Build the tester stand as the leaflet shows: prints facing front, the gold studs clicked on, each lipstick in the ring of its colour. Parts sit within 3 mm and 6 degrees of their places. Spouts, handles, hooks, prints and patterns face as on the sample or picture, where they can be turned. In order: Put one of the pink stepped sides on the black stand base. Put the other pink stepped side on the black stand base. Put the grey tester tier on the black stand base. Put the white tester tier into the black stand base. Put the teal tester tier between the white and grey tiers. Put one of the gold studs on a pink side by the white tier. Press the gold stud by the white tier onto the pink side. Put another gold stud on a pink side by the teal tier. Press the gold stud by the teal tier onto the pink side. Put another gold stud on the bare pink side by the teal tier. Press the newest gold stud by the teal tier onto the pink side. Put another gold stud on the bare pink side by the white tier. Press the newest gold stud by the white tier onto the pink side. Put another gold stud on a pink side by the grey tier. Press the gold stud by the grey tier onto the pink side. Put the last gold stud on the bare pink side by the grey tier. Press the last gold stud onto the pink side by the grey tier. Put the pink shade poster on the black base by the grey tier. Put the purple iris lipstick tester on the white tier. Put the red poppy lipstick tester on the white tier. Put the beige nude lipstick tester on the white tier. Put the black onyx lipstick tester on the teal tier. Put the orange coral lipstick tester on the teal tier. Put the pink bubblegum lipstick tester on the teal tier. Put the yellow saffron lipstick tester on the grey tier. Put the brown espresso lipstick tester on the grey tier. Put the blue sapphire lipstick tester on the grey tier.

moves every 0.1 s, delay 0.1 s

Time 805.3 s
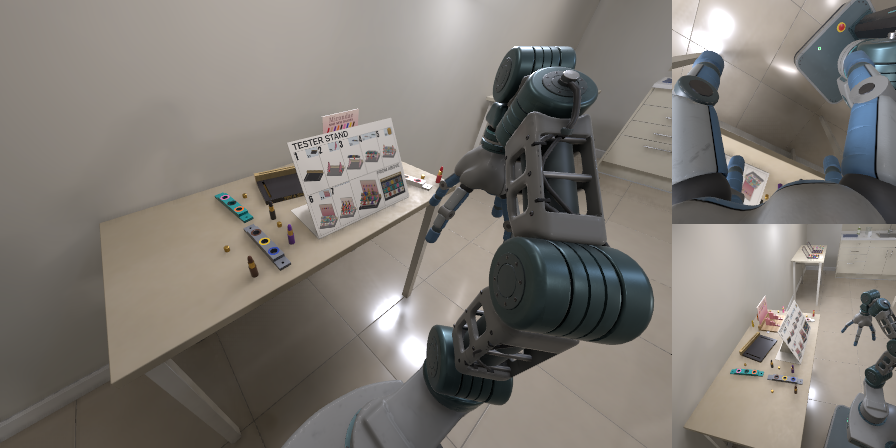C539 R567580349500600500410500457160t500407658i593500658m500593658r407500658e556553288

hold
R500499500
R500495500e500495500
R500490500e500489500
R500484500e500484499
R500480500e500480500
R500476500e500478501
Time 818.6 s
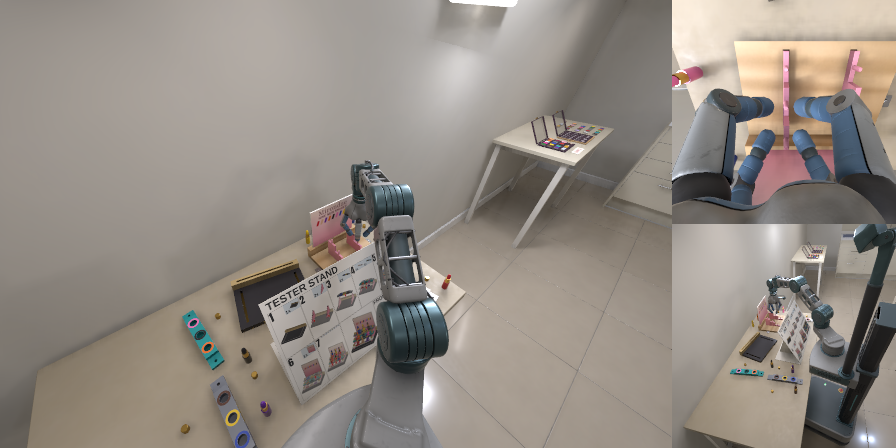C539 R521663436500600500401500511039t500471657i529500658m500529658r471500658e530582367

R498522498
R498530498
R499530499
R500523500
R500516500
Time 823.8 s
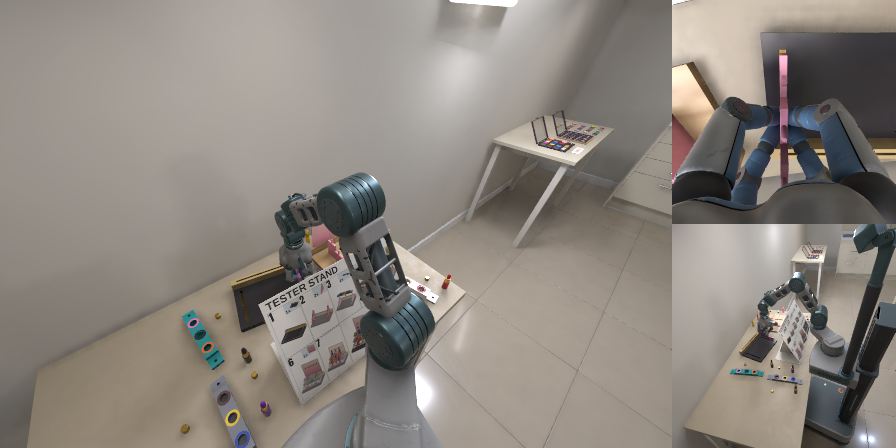C539 R466671390496600508406494533009t500486655i513500656m500513656r486500656e506563341

hold
R500502500500500501500
R500504501500500502500t500527481m499457462
R501505501
R501505500500500501500
R501506500
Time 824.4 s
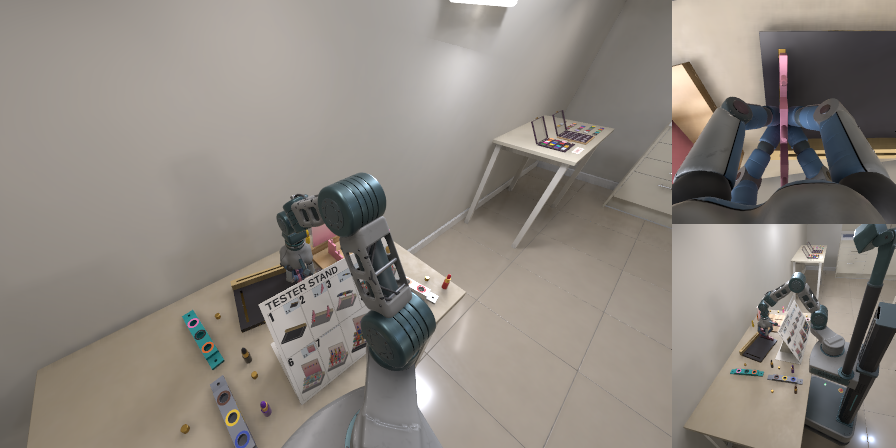C539 R466673391495600508406492533009t500486655i513500656m500513656r486500656e507564342

R500506500
R501505500m499457461
R501503499
R501503497
R501503497
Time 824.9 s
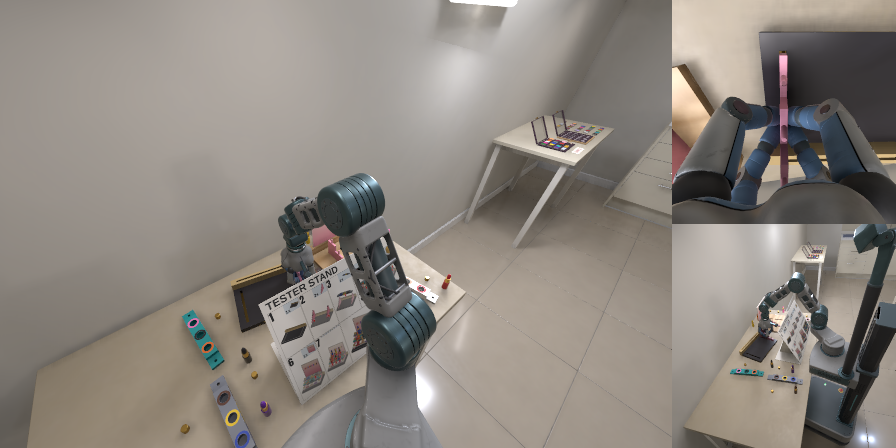C539 R466675391494599508406492533009t500486655i513500656m500513656r486500656e506564342

R501502497
R501502497
R501503498498499499500
hold
R501503498498500499500
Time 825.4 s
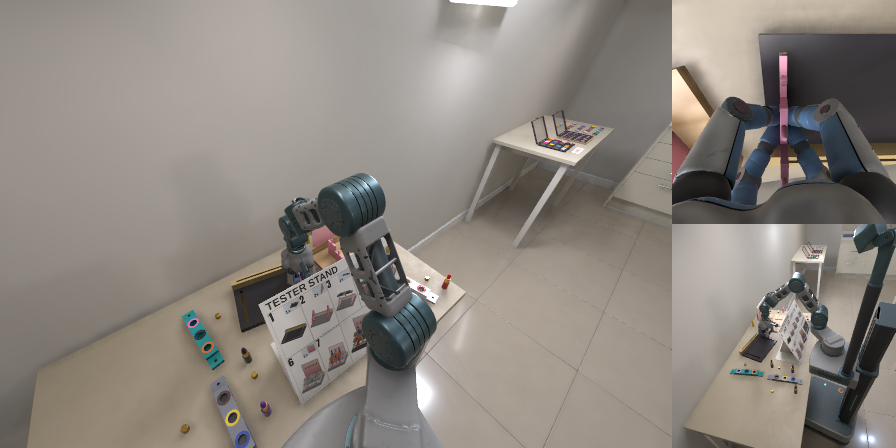C539 R466675390494599508406492532009t500486655i513500656m500513656r486500656e506564342

R501503499498500499500
R500503499497500499500i458500461m499457461
Rm499457461
R501503499498500499500m499457461
R500503499498500499500m499457461
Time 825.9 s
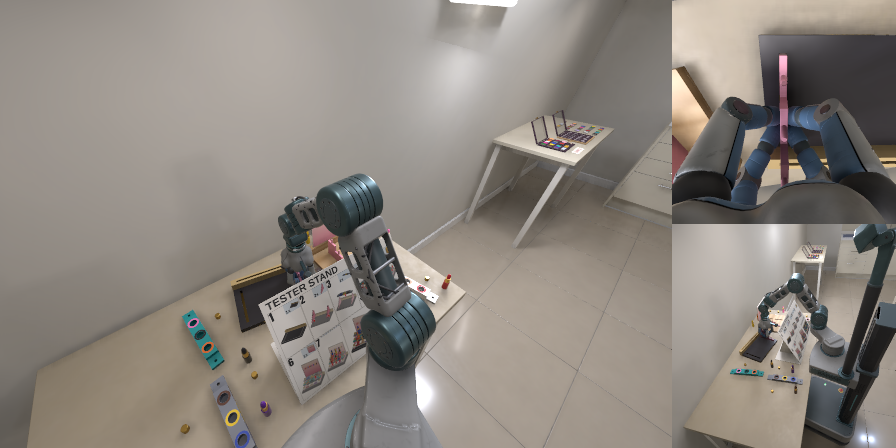C539 R466676390495600505406493532009t500486655i513500656m500513656r486500656e505565344

R500503499498500499500m499457461
R500503499498500499500m499457461
R500504500498500499500m499457461
R500505500498500499500m499457461
R500506500498500499500m499457461
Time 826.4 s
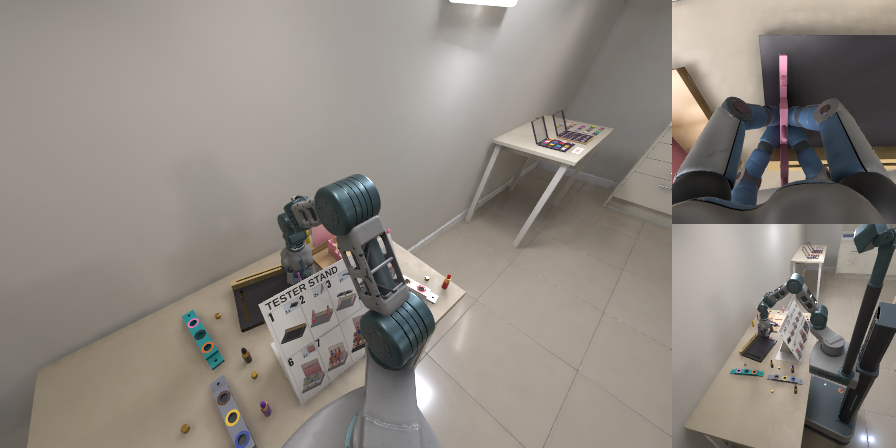C539 R466676391496600503406496533009t500486655i513500656m500513656r486500656e504567345

R500506500498500499500t499526482m499457461
R500507500m498457461
R500508499m498457461
R500509499m498457461
R500509499m498457461
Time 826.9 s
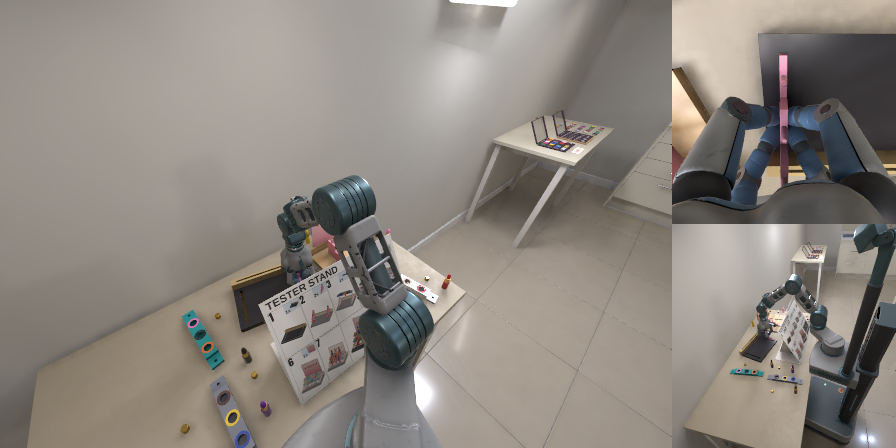C539 R466678391497600501406497533009t500486655i513500656m500513656r486500656e503568347

R500510500m498457461
R500500500m498457461
Rt500528480i458500462m500458462
hold
hold
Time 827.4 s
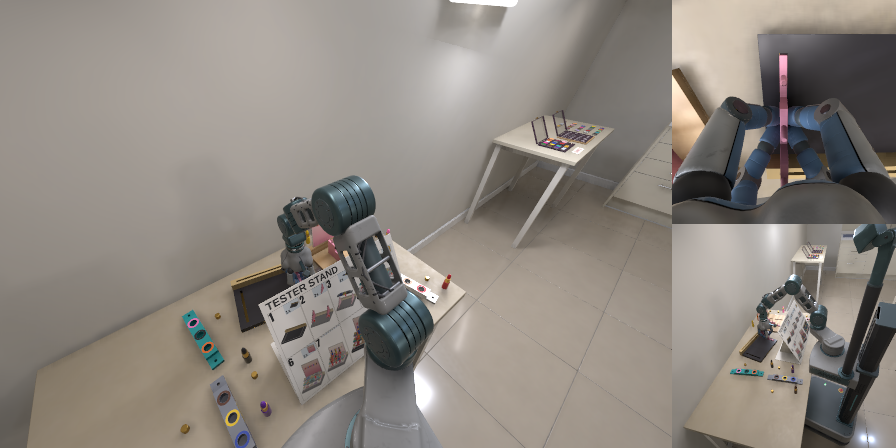C539 R466679391497600501406497533009t500486655i513500656m500513656r486500656e503568347

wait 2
Rt500519488i469500478m500469478r531500478
Rt500505498i492500496m500492496r508500496
R500499500t500498500i502500500m500502500r498500500
R500497500t500497500i503500500m500503500r497500500
R500487500t500493500i508500500m500508500r493500500
R500473500t500486501i514500500m500514500r487500500
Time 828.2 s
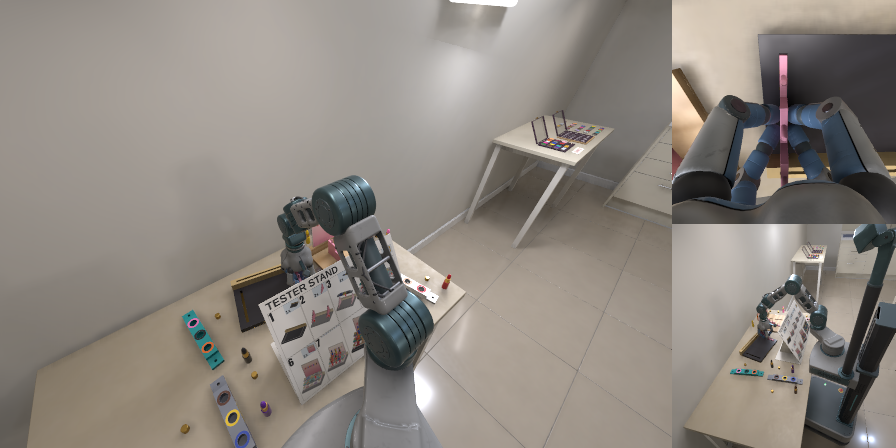C539 R466677391497600501406497533018t500481656i518500657m500518657r481500657e504567346

R500462500t500485501i515500500m500515500r486500500
R502459501t500493501i509500500m500509500r492500500
R513467510499498499500i503500500m500503500
R525478520499495499500
R536490530499494499500
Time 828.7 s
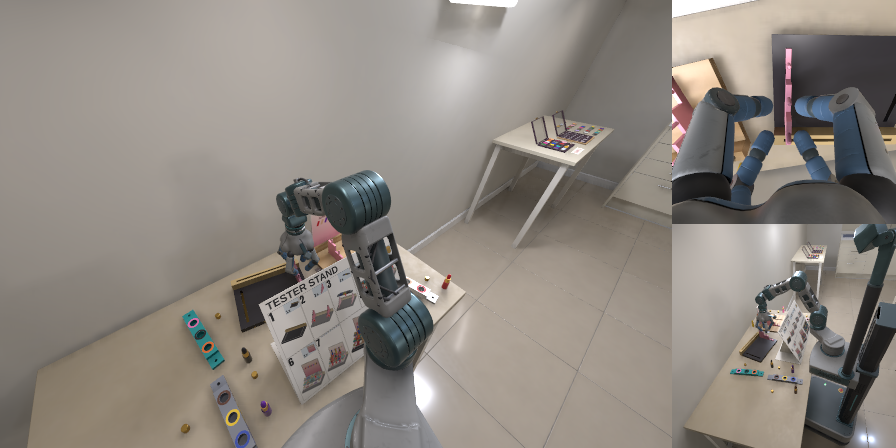C539 R471659395498600500405498530041t500470657i530500657m500530657r470500657e510562342

R541498534500493499500i499500501r501500501
R544502535500492499500
R544502536500492499500
R543501535500493499500
R539502533500493499500
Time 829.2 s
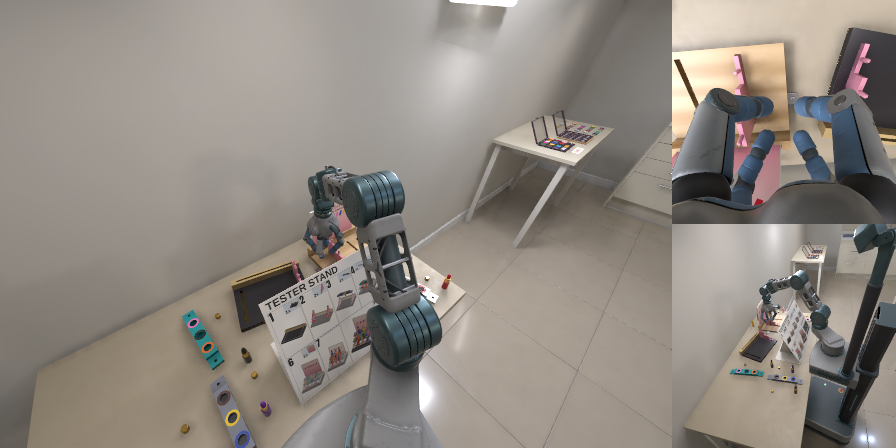C539 R493659413499600499401499517041t500470657i529500658m500530657r471500658e518567351

R529507524501495499500
R517513514501497499500
R507513506
R502510502
R500505500
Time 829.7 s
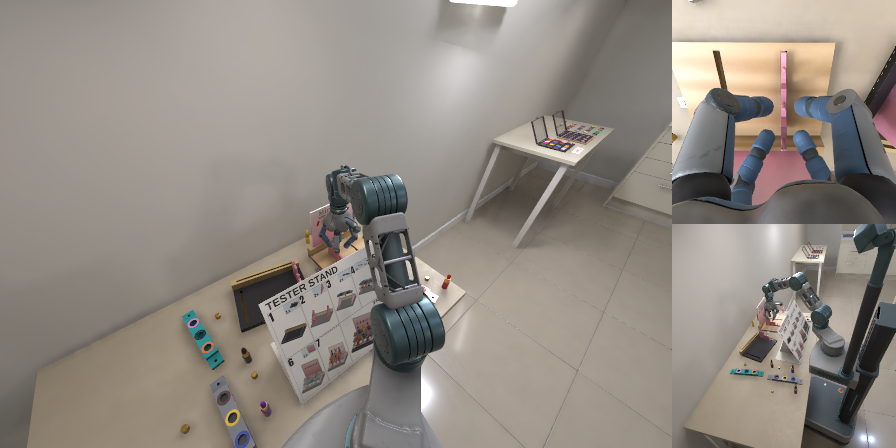C539 R502664420500600500401500511040t500470657i529500658m500530657r471500658e521571357

hold
hold
hold
R499511500
R499522500
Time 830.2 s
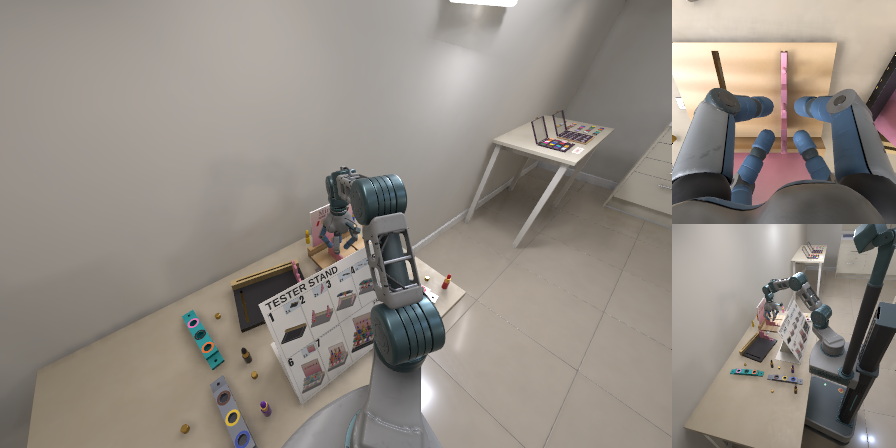C539 R501666420500600500401500511040t500470657i529500658m500530657r471500658e521571357

R499528500
R500526500
R500521499
R500514500
R500506500
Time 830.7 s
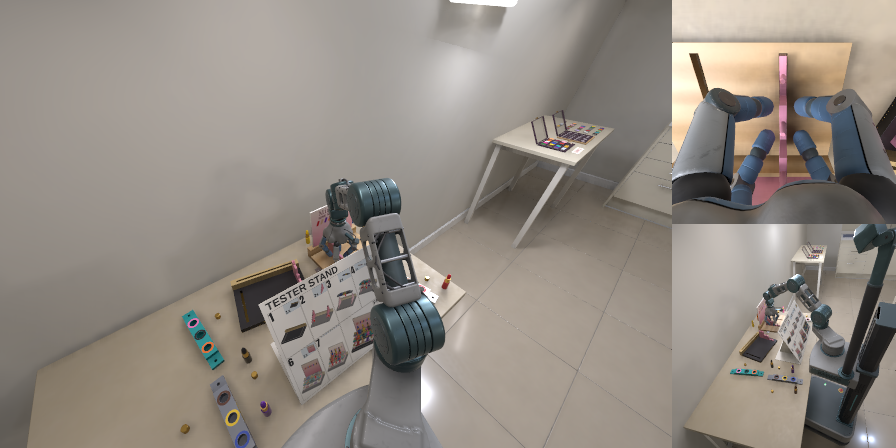C539 R501677420500600499401501511040t500470657i529500658m500530657r471500658e520575360

R500502500
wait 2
Rt500504501i494500500m500496501r506500500
hold
Rt500504500m500496500
Rt500506500i494500500m500494500r506500500
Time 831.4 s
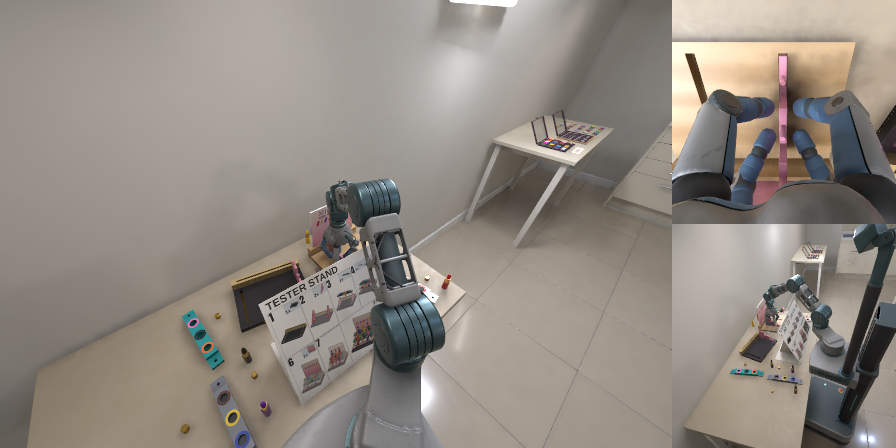C539 R501678420500600500401500511036t500473658i526500658m500528658r474500658e519576361

Rt500506500i494500500m500494500r506500500
Rt500505500i494500500r506500500
Rt500506500i494500500m500494500r506500500
Rt500506500i494500500m500494500r506500500
Ri494500500m500494500r504500500
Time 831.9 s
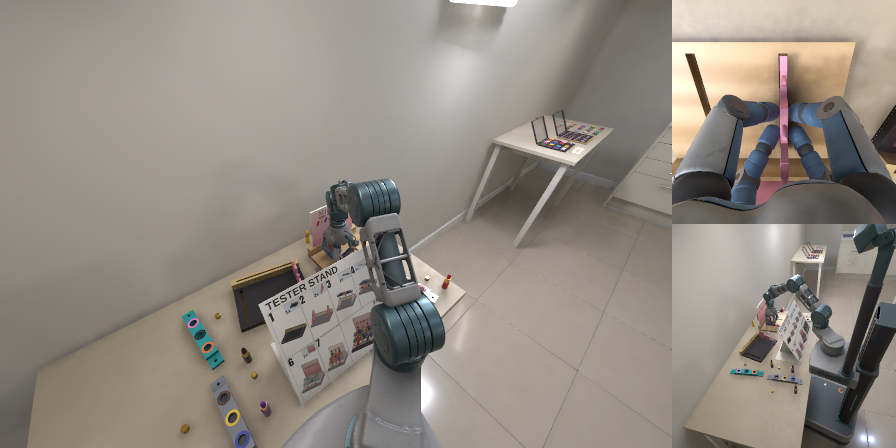C539 R501678420500600500401500511019t500481658i518500658m500520658r482500658e519576361

Rt500501499i499500499m500494499r501500499
Rt500508496i488500493m500489494r513500493
Rt500520488i469500479m500471481r531500479
Rt500531479i456500463m500458465r545500463
Rt500532476i454500459m500456461r547500459
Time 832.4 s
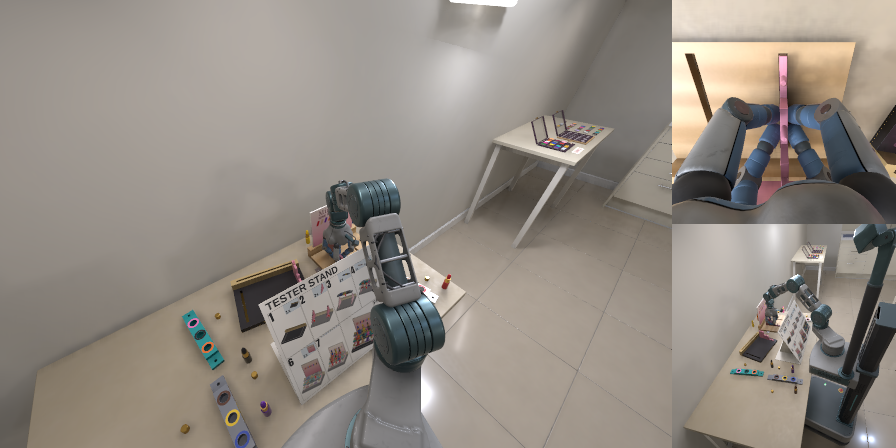C539 R501678420500600500401500511011t500485657i515500657m500515657r485500657e519576361

Rt500531478i455500460m500457462r545500460
Rt500530478
hold
hold
R500488500
R498477499
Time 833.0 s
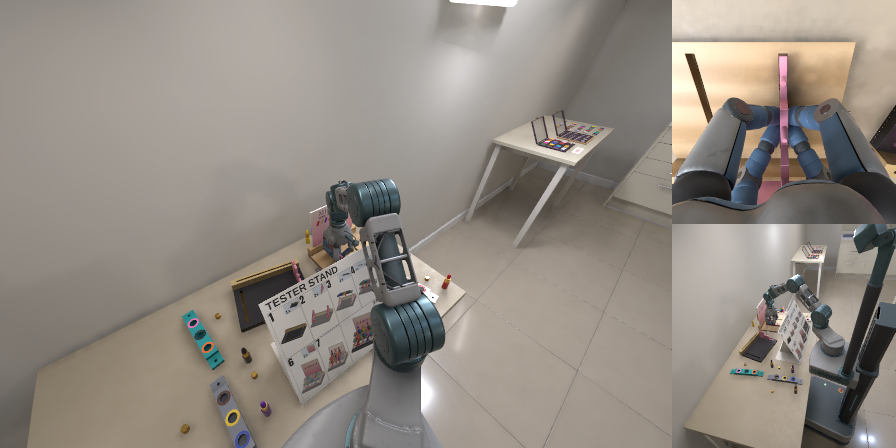C539 R501677420500600500401500511009t500486656i514500657m500514656r486500657e520575360

R489470493501501501500
R478469485e497485482
R467469479500502500500
R461471475501503500500
R458472473501504501500
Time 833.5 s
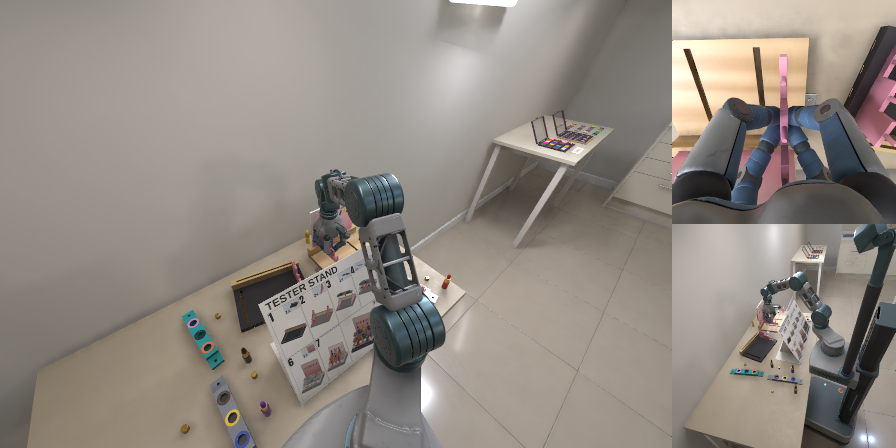C539 R489661412500600501401499514009t500486656i514500657m500514656r486500657e516567351

R458472473501504501500
R459473473500503501500
R457475473500503500500
R456480472501503500500
R454488471501503501500
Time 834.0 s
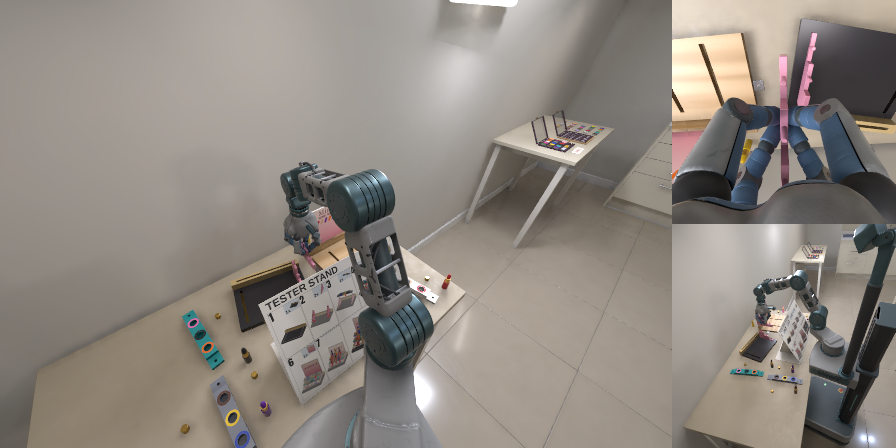C539 R469649399499600503402498520009t500486656i514500657m500514656r486500657e510562342

R454499470501503501500
R454508470501504501500
R455516471501504501500
R456521472501503501500
R457524472501503501500
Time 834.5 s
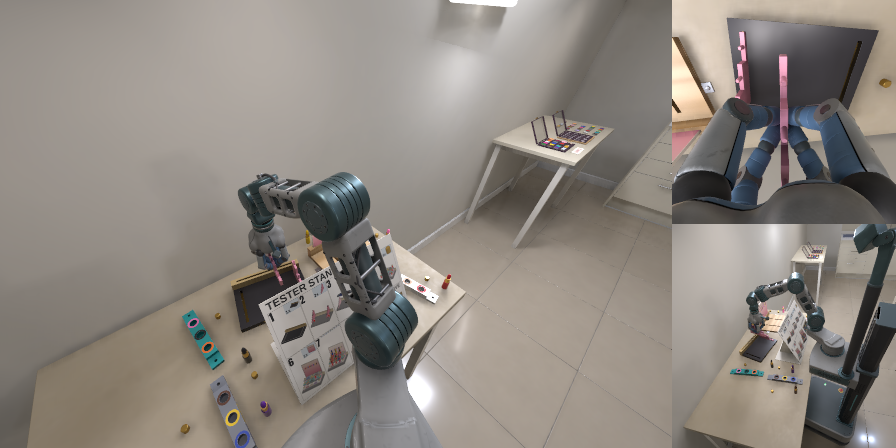C539 R443653383498600506404496527009t500486656i514500657m500514656r486500657e496561335

R457524472501503501500e472511497
R458523473501503501500e471512497
R461523475501503502500
R470523481
R483521489500501501500
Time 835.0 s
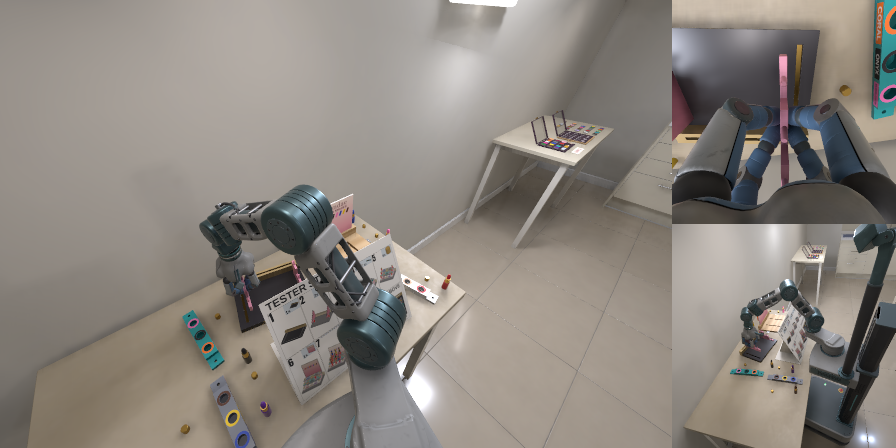C539 R423666370497600508405494532009t500486656i514500657m500514656r486500657e481567333

R494516497
R499511499
hold
R501501500
hold
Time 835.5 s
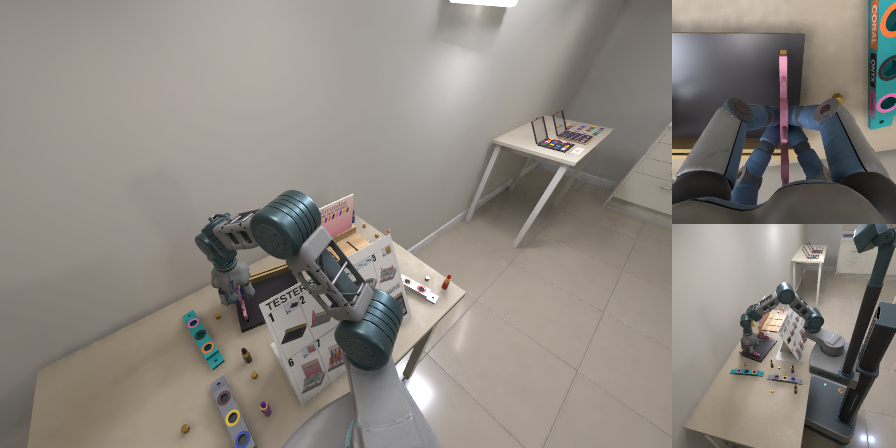C539 R421671368496600507406494532009t500486656i514500657m500514656r486500657e478569334

hold
R500500500t500529480i455499461m500457462r545499460
R501502500
R501504500500501501500
R500506501
R500506501
R500505500
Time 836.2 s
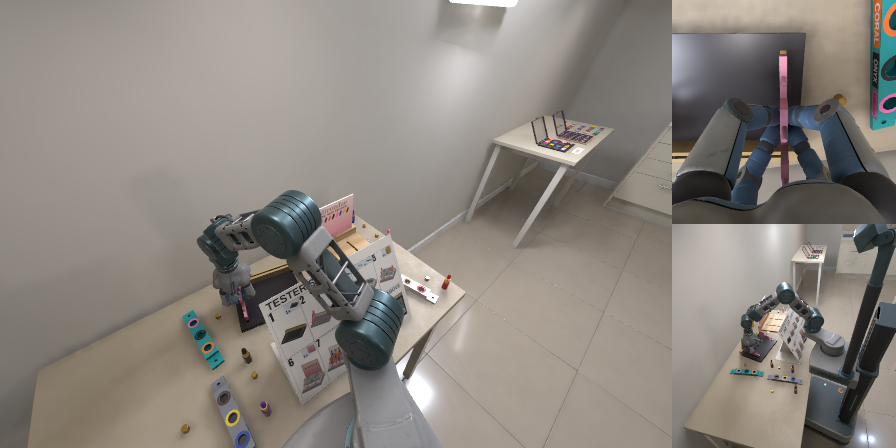C539 R421673369495600507406493533009t500486656i514500657m500514656r486500657e477570334

R500505500
R500505500
R500505500i455499461r545499460
R501504499i456499461r545499460
R502503498i456499461r545499460
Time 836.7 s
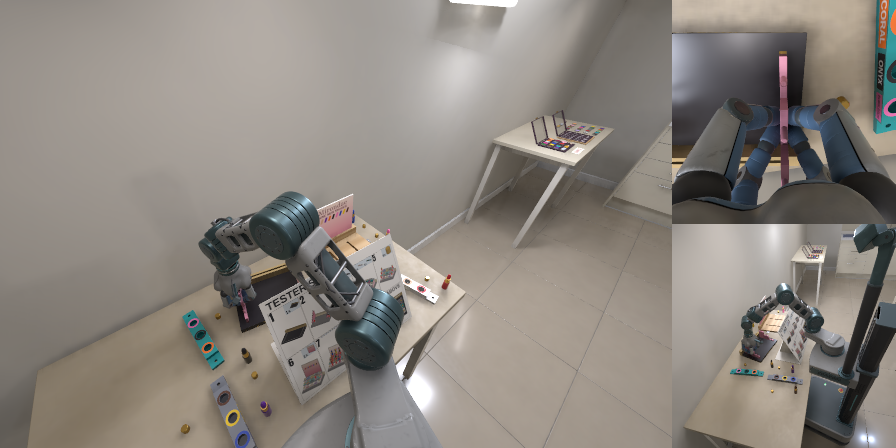C539 R421675369495600507406493533009t500486656i514500657m500514656r486500657e477570335

R502502497500500500500i456499461r545499460
R502502496i456499461r545499460
R502503497i455499461r545499460
R502503498498500499500i455499461r545499460
R501503498i456499461r545499460
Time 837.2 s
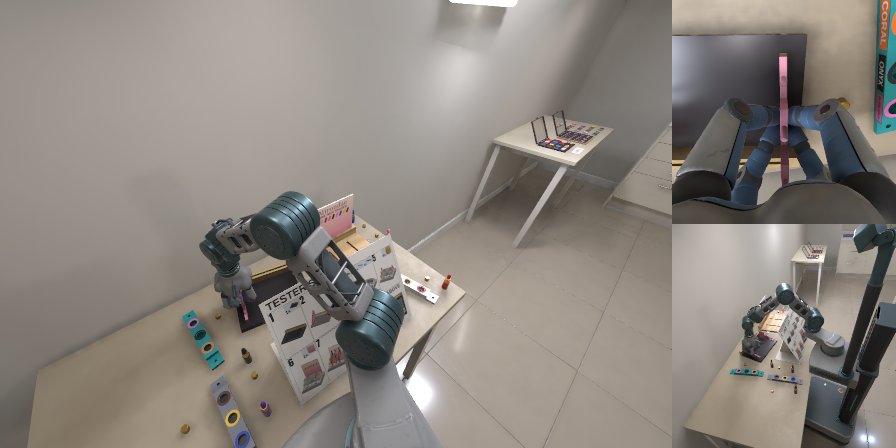C539 R421676368494600508406492533009t500486656i514500657m500514656r486500657e477570335

Ri456499461r545499460
R501504498498499498500i456499461r545499460
Ri456498461r545499460
R501504499497500499500i456498461r545498460
Ri456498461r545498460
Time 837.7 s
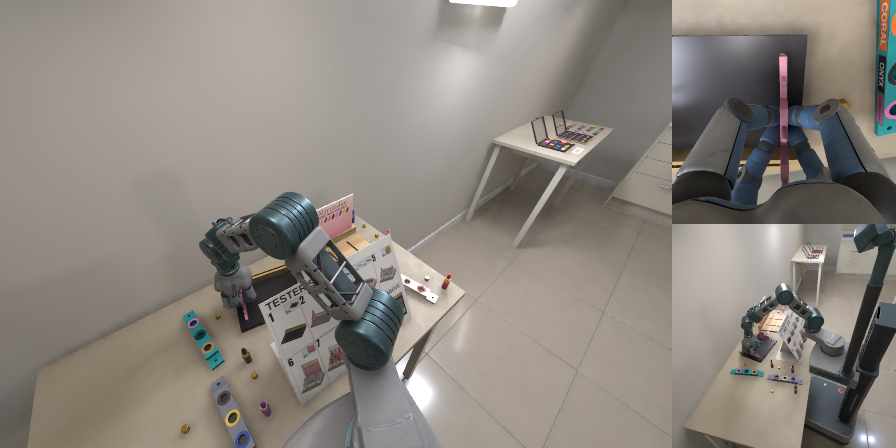C539 R421676368496600506406494533009t500486656i514500657m500514656r486500657e477571336

R501503499498500499500i456498461r545498460
R500504499498500498500i456498461r545498460
Ri456498461r545498460
R501504499498499499500i456498461r545498460
R501504500498499499500i456498461r545498459
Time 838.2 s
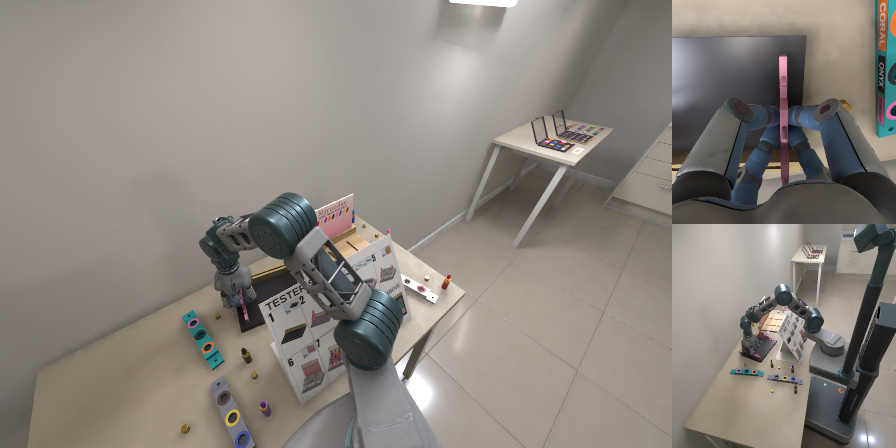C539 R421677369497600503406496534009t500486656i514500657m500514656r486500657e476572337

R500505500498500499500i456498461r545498459
R500506500498500499500i456498461r545498459
R500506500498500499500i456498461m500457461r545498459
R500508500i456498461r545498459
R500509500i456498461r545498459
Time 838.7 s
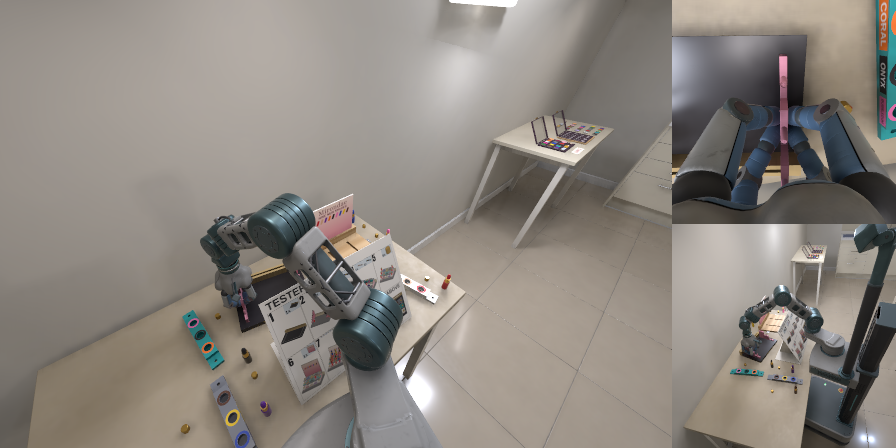C539 R421678369498600500406498534009t500486656i514500657m500514656r486500657e474574338

R500509500i456498461r545498459
R500509500i456498461r545498459
R500510500i456498461r545498460
R500500500i456498461r545498460
Rt500530478m500457462
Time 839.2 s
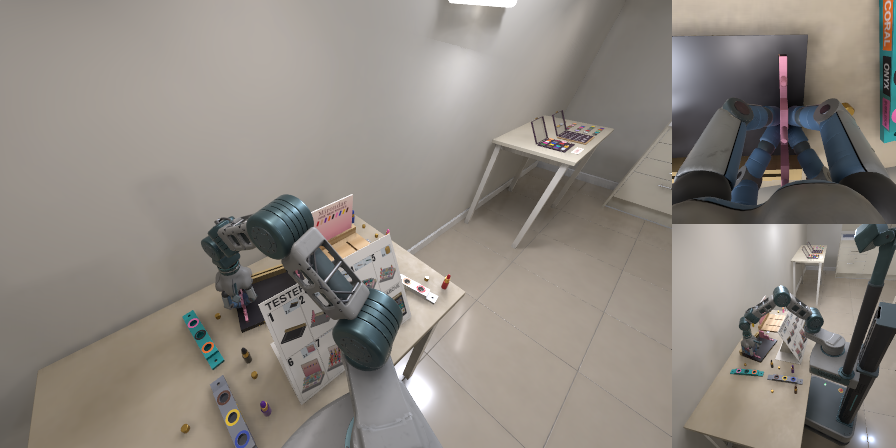C539 R420679369498600500406498534009t500486656i514500657m500514656r486500657e473574339

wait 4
Rt500522486i466500475m500467476r535500475
R500500500t500507496i489500494m500489494r511500494
Rt500499500i501500500m500501500r499500500
R500497500t500497500i503500500m500503500r497500500
R501487500t500495500i506500500m500505500r494500500
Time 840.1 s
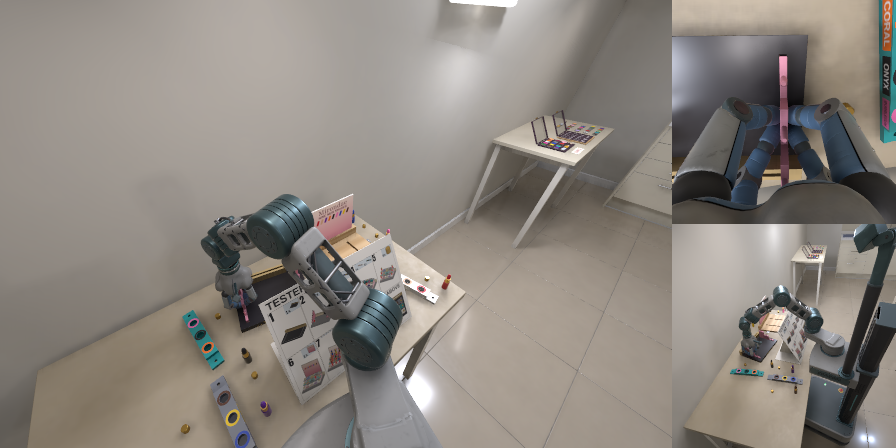C539 R421679369498600500406499534013t500484656i516500657m500516657r484500657e474574338

R500474500t500481500i520500499m500519499r480500499
R500462500t500465499i535500498m500534498r465500498
R499460496500498500500t500474501i527500500m500527500r473500500
R497474479500488499500t500487500i515500500m500516500r485500500
R494492459500477499500t500499501m500503501
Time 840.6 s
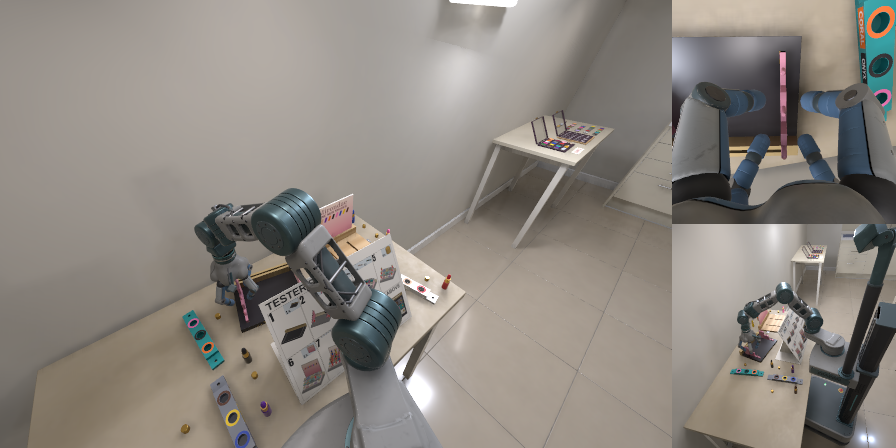C539 R421664368498600500405498531074t500453657i546500657m500546656r454500657e479567334

R492502447500471499500m500500501
R491504446500470500500
R492504446500469500500
R492504445500469500500
R494504445500469500500
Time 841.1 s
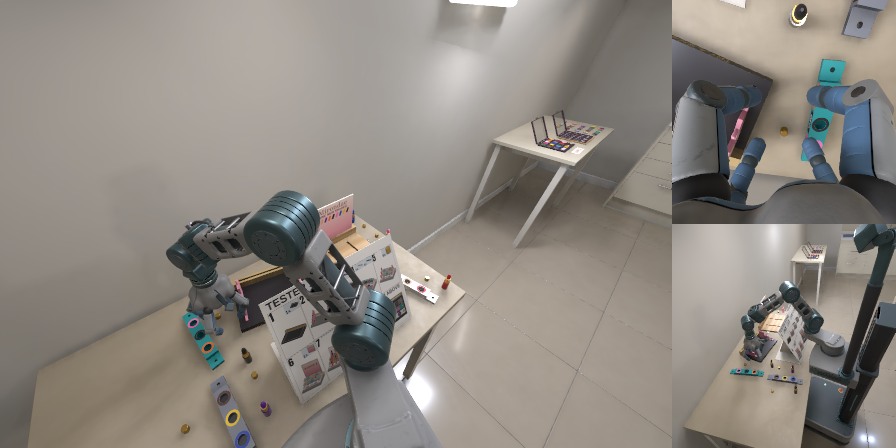C539 R417664344499600500401499485074t500453658i547500657m500547657r453500657e478564324

R499504447500470500500
R509504450500469499500
R518504453500469499500
R526504456500469500500
R529504457500469500500
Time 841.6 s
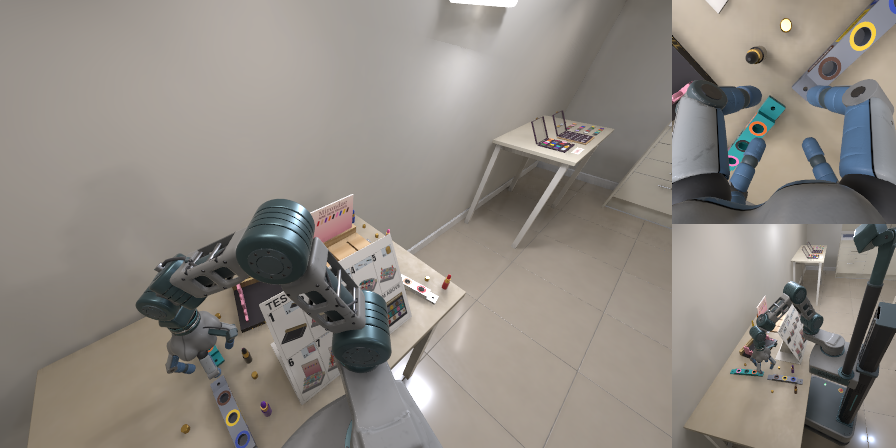C539 R421667314500600500429500430074t500453658i547500657m500547658r453500657e482560312

R531504458500469500500
R531504457500469499500
R531503458500470499500
R528504461499472499500
R520509472499479499500
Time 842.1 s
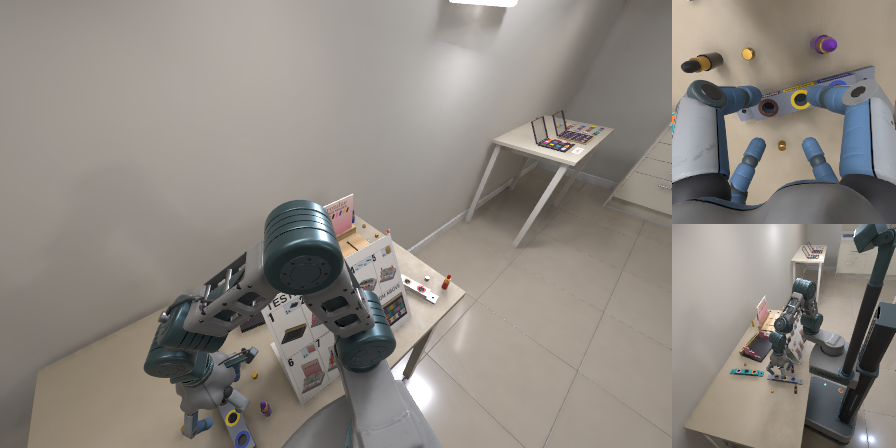C539 R436669292499600501477501403074t500453658i547500657m500547658r453500657e490556306

R512514484499487499500
R505514493500494499500
R502510498
R500505500
hold
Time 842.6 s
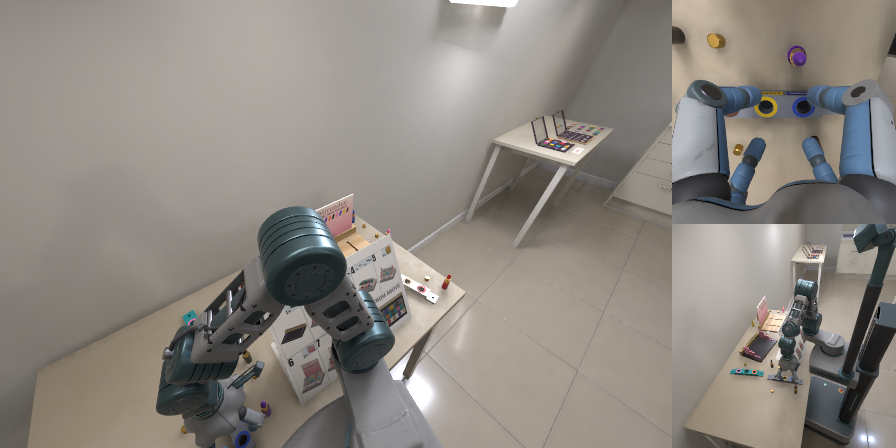C539 R441674286500600501494501400074t500453658i547500657m500547658r453500657e488557303

hold
hold
R501509500e499504499
R501518500
R501522500
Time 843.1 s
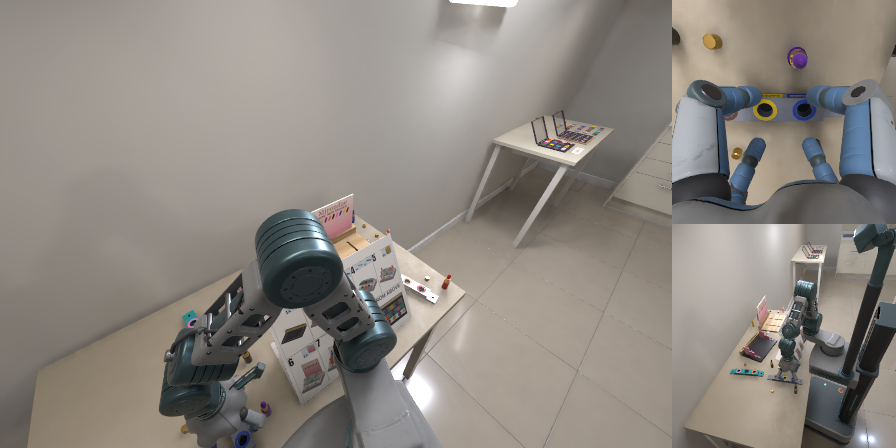C539 R441678286500600500493500400074t500453658i547500657m500547658r453500657e486559303

R500521500
R501517500499500501500
R501511500
R501505500
hold
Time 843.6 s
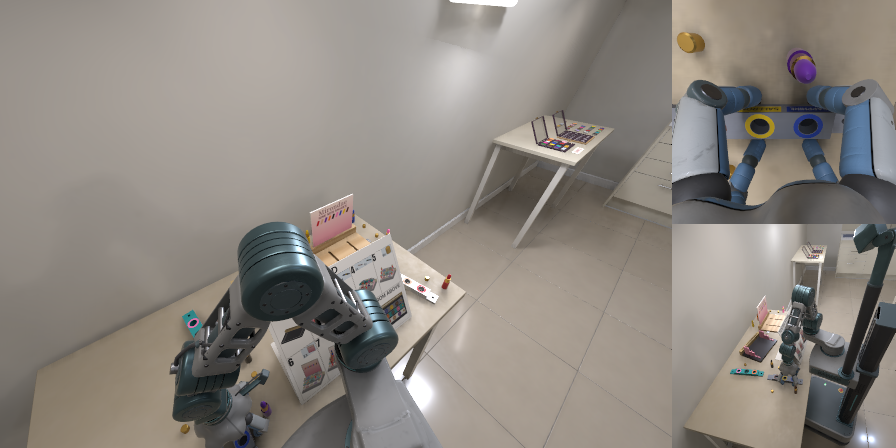C539 R441685286500600500493500400074t500453658i547500657m500547658r453500657e481561301

R500500500
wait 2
Rt500512500i489500500m500488500r511500500
hold
Rt500512500i489500500m500488500r512500500
Rt500502500i489500500m500494500r511500500
